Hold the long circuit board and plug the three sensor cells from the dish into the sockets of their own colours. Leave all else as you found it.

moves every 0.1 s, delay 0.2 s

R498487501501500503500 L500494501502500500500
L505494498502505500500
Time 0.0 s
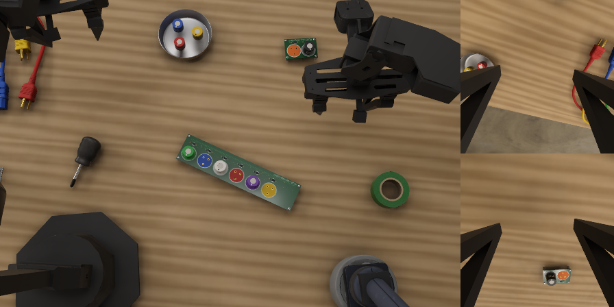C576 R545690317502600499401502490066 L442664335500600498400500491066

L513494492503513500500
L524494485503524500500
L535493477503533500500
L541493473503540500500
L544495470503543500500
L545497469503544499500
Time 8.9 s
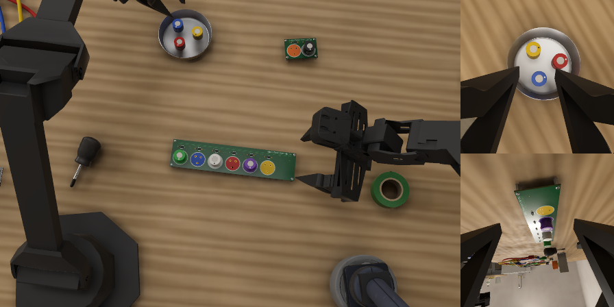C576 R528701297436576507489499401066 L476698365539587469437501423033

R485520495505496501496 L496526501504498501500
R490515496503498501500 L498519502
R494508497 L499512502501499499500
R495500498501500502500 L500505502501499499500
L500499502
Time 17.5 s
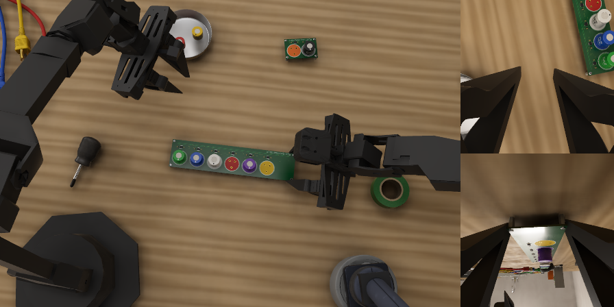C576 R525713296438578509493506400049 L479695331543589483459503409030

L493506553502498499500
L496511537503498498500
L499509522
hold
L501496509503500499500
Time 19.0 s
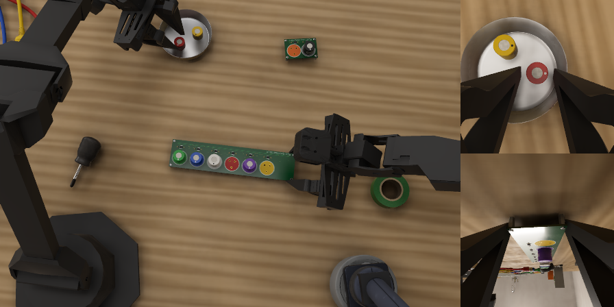C576 R525713296438578509493506400049 L476709355544588484460503408030

hold
L504497500501501499483
hold
hold
L503497501
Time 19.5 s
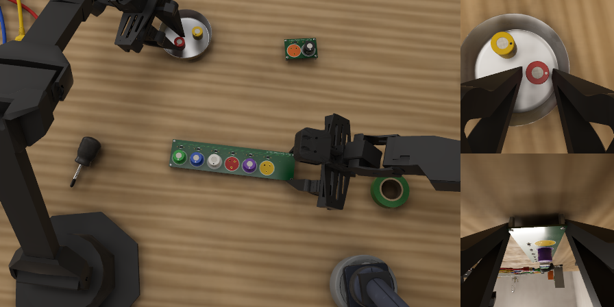C576 R525713296438578509493506400049 L476710355544588484460503408023

hold
hold
L502479504503500500490
L502463505504500500500
L505450498504499500500
L510444489504499499500
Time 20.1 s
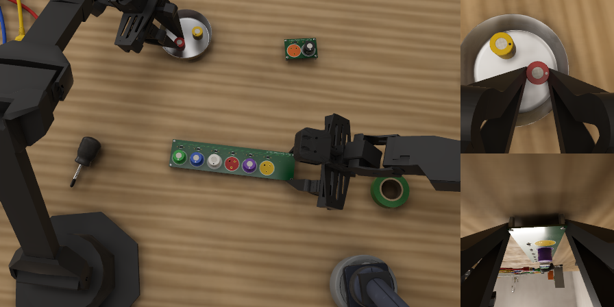C576 R525713296438578509493506400049 L476710354544588483460502408019

L519455470504497499500
L526471451502495499500
L531484439502494499500
L532490433502493499500
L530492432502493499500
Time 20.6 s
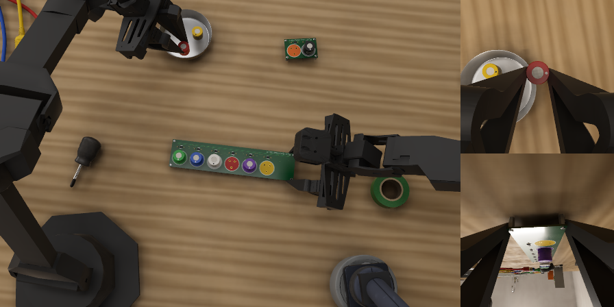C576 R525713296438578509493506400049 L480698344544589485465502406019

L529493432501492498500
L529494432501492498500
L529495433501492498500
L528499435501493499500
L526505441501494499500
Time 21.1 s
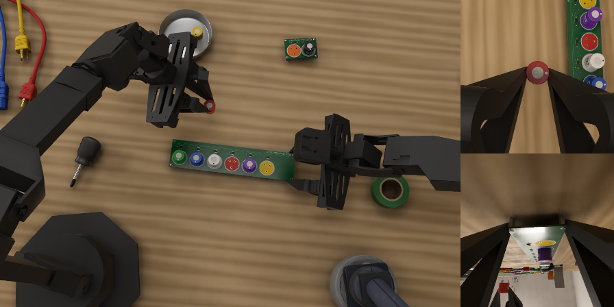C576 R525713296438578509493506400049 L492698317545589489475501403019

L519515457501496499500
L511522475501498499500
L505517490
L502511497
hold
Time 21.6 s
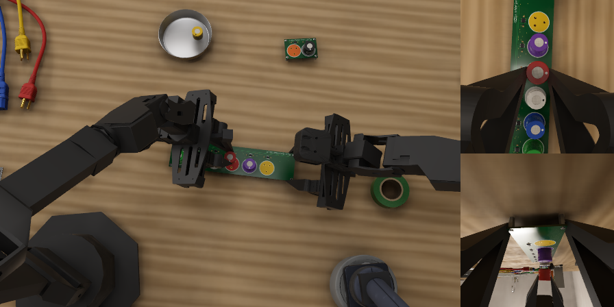C576 R525713296438578509493506400049 L500703298546589492481501402019

hold
L503500499502500498500
L504501499503500497500
L505503499
L504504499503500498500
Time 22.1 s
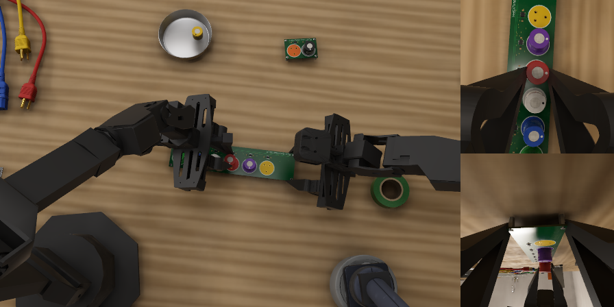C576 R525713296438578509493506400049 L500706298546588493482502402019

hold
L502502499
L502500499
hold
hold
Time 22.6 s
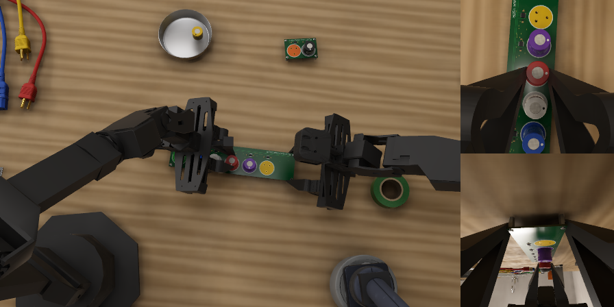C576 R525713296438578509493506400049 L501707298548588496482505402019

L501502500500501500500
L500504500500501501500
L498507499499501503500
L496510498499502504500
L493512497500503505500
L490513496500504506500
L490513496
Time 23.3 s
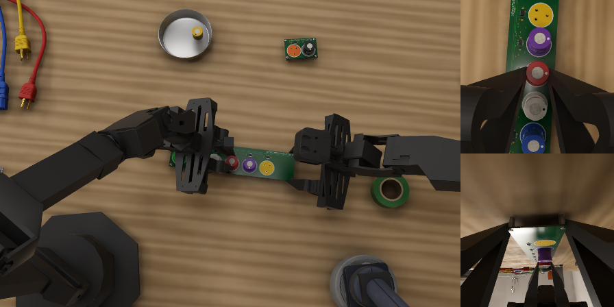C576 R525713296438578509493506400049 L501708298547588495482504402019

L490511496
hold
hold
L499501500500501501500
L506492503501499498500
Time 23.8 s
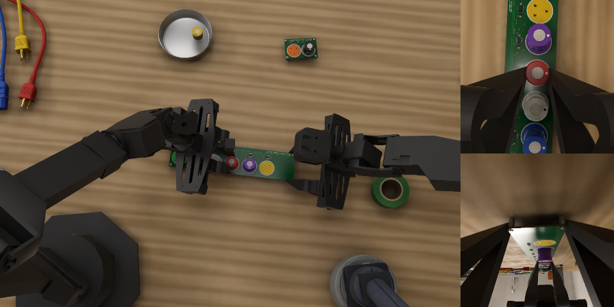C576 R525713296438578509493506400049 L501709298545589495480505402019

L507490504
hold
L508490504502500497500
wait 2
L506493502502500498500
L505495501502501499510
L504496500502501499508
hold
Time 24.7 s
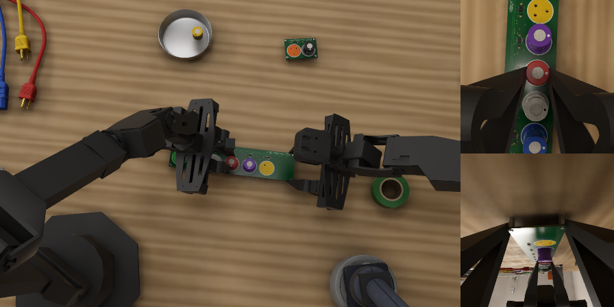C576 R525713296438578509493506400049 L500709298545589495481504402019

hold
hold
hold
L503485502
L503474504502499498500
L503462507
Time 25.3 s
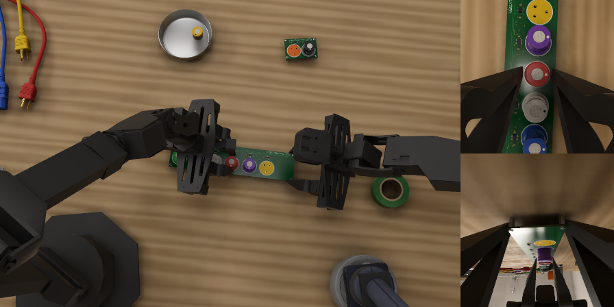C576 R525713296438578509493506400049 L501709298545589495480505402027

L502456514503501497500
L497462528502503498500
L491470545502504499503
L487478559502505499500
L484486567501505499500
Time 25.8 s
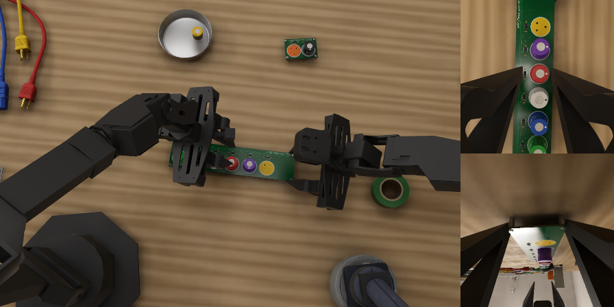C576 R525713296438578509493506400049 L500699301545589494478504402028

L484489570501505499500
L484489571501505499500
L484489571501506499500
L483489571501506499500
L482489571502506499500
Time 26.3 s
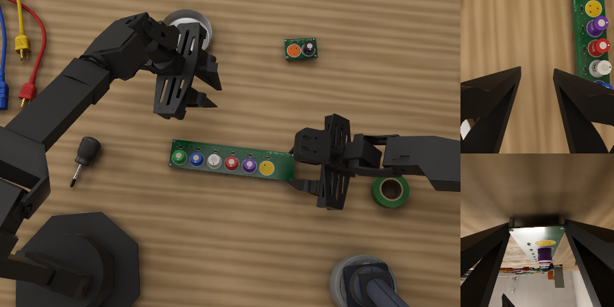C576 R525713296438578509493506400049 L493695325544589490471504404030

L482489571502506499500
L483493568502506499500
L485499563502506499500
L489507549
L494511534503502498500
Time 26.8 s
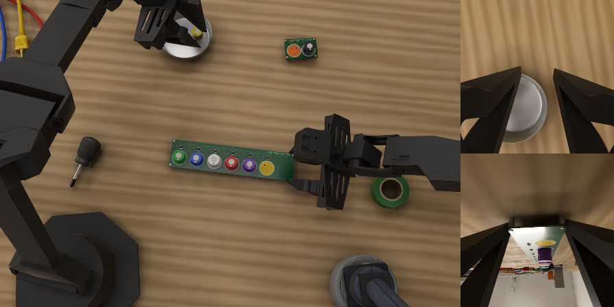C576 R525713296438578509493506400049 L486694351543589485463503407030

L498508520
hold
hold
hold
L503503504502500499500
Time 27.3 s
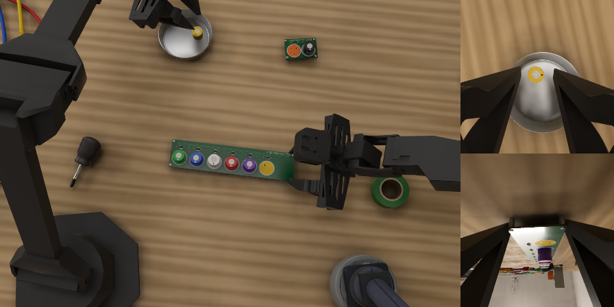C576 R525713296438578509493506400049 L484700360544589484460503408030

L504515501501500500500
L504523499
L505525498
L505518499
L505509500
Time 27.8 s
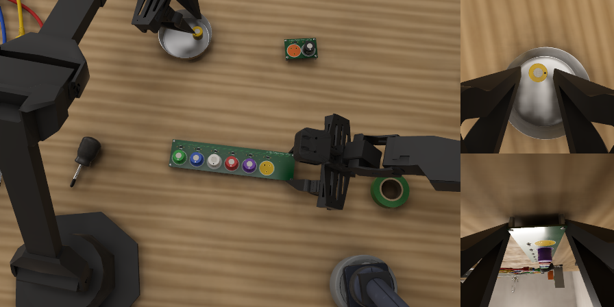C576 R525713296438578509493506400049 L484706360543589484460503408030

L504502500
hold
hold
L504496500501500499483
hold
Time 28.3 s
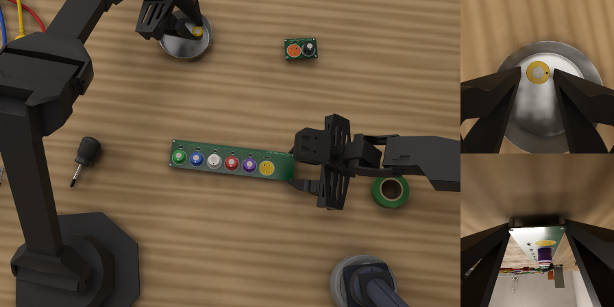C576 R525713296438578509493506400049 L484711360543589484460503408030

hold
hold
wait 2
L503477504503500499490
L503460505504500499500
L505448499
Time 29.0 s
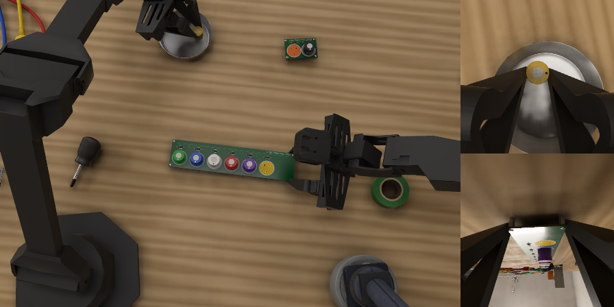C576 R525713296438578509493506400049 L484711360543589484461503408019

L510442491505499499500
L519452473505498498500
L528468454503496498500
L534480441503495497500
L537486435503494497500
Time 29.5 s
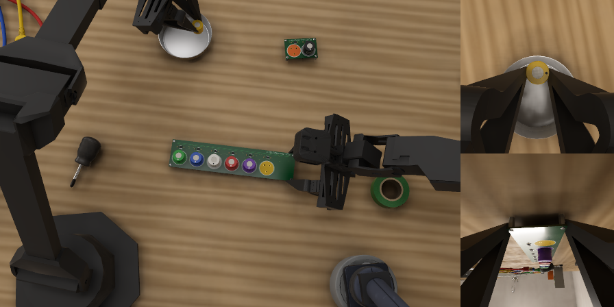C576 R525713296438578509493506400049 L485700357543589485462502407019

L536488434503494497500
L535490434502494497500
L534491435502494497500
R498495501 L533491435502494497500
L533492435503494497500
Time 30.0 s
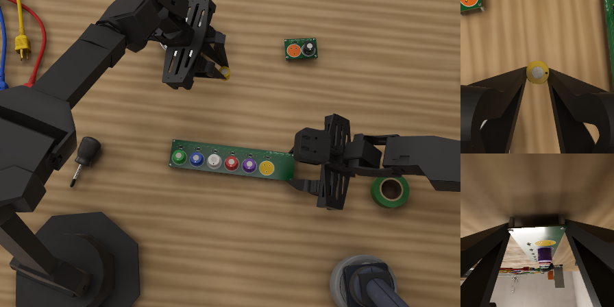C576 R525713296438578509493506400049 L498698332545588488470503405019

L533493435503494496500
L532497438502494496500
L529503444502495497500
L521513460501496498500
L513520477
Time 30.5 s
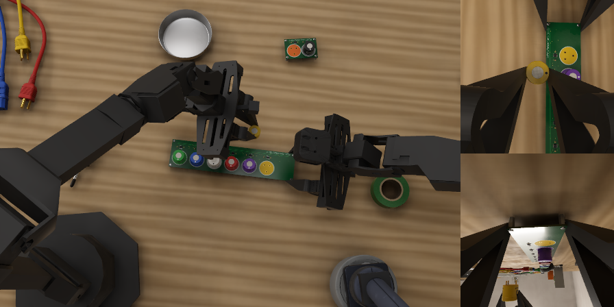C576 R525713296438578509493506400049 L511698306548587493478504402019

L506516491501499499500
L503511498
hold
L502500499
L502499499
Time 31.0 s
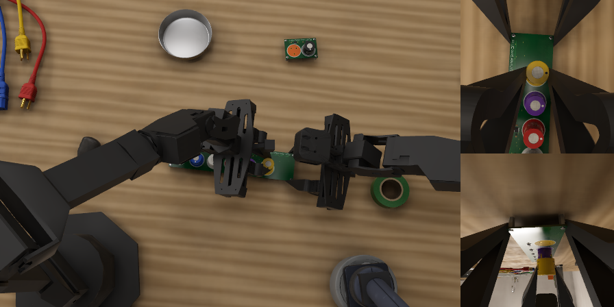C576 R525713296438578509493506400049 L516705296549587495481504402019

L503501501499500499500
L503504504499499499500
hold
L503500506
L503497505500499499500
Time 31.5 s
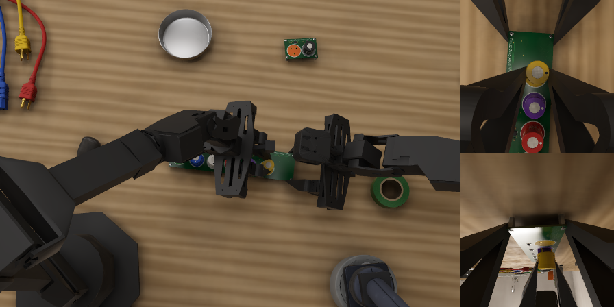C576 R525713296438578509493506400049 L517706295548587494481503402019

hold
L504496504
L504496504
L502500502501500500500
L500503501500500501500
L497507500500501502500
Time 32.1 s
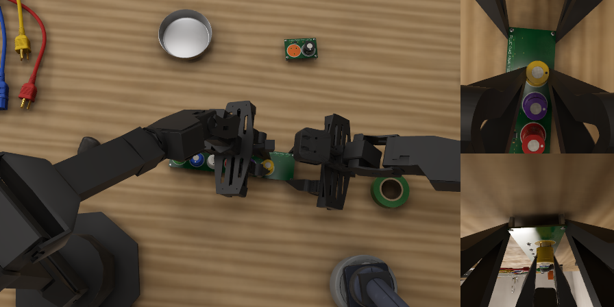C576 R525713296438578509493506400049 L516707296548587493482502402019

L495511499500502503500
L491514498500503505500
L488516497500504506500
hold
L489513497500503505500
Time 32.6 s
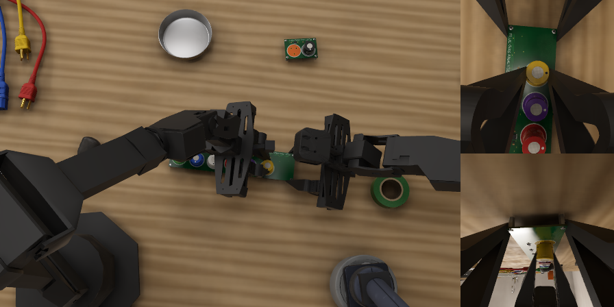C576 R525713296438578509493506400049 L516709296547588493481502402019

hold
hold
L494507498500501502500
L499503499502500500500
L498504498503501501500
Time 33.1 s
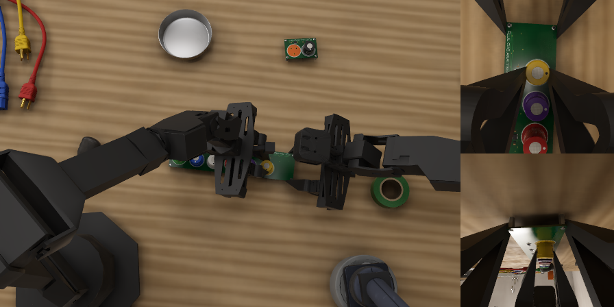C576 R525713296438578509493506400049 L516709296546588493480503402019

L495507496504502502500
L492510495503503503500
L489513494502504505500
L488513494
hold
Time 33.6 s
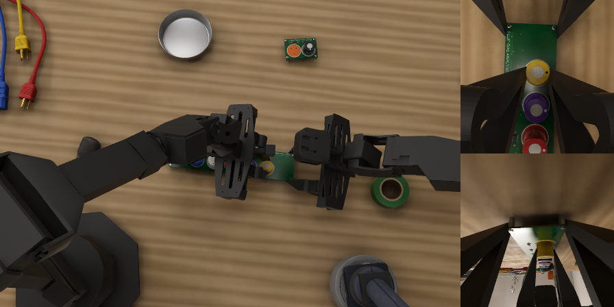C576 R525713296438578509493506400049 L516709296547588496479507402019

hold
L494508497499501503500
L498503499500501501500
L497504499500502502500
L495507498500503503500
L492510496500504504500
L489513495500505505500
L488514495500505506500
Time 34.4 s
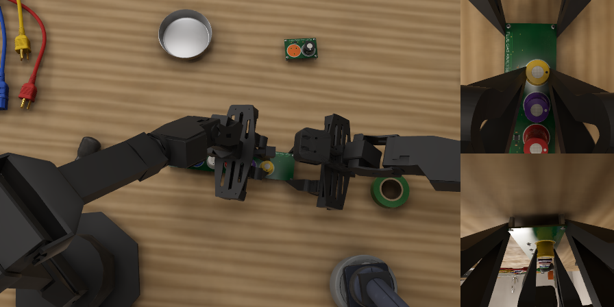C576 R525713296438578509493506400049 L516709296546589497477508403019

hold
hold
L497501499500501501500
L505490503501499497500
L507488504501499496500
hold
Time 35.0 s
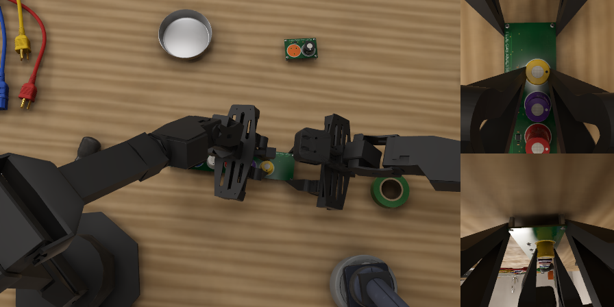C576 R525713296438578509493506400049 L516709296545589497475510404019

hold
L507489503502499497500
R498495501500500501513 L507491503503500498510
L507491503503500498507
hold
hold
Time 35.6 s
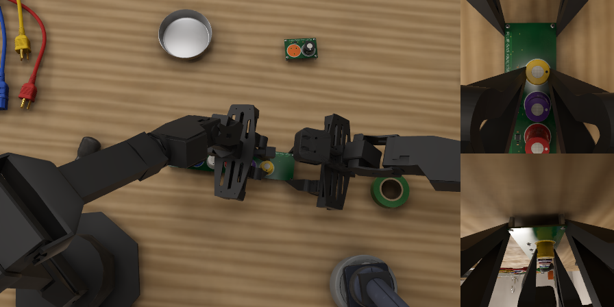C576 R525713296438578509493506400052 L516709296545589497476509403021

hold
hold
R499479501501500503500 L504481504
R501464500501500504504 L502470505502499497504
R508450500 L500458506502499497500
R512437500 L497451507502499497524
